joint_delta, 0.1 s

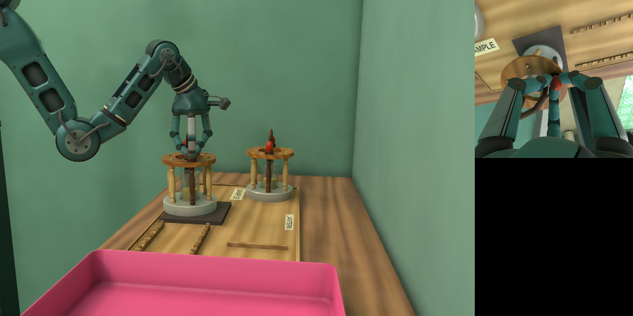R joints -39 19 123 12 -103 167, 380 267 183, 1 0 -100, -53 -85 -1, 12, tips 0 -12 151, 15 9 151, -12 7 150. Torso joints 705. Base. Camera 849 -670 387, -34 92 -21, 94 35 1

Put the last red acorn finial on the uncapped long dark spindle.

R501500502502494502488t500507497i491495496m508495496 B500500500
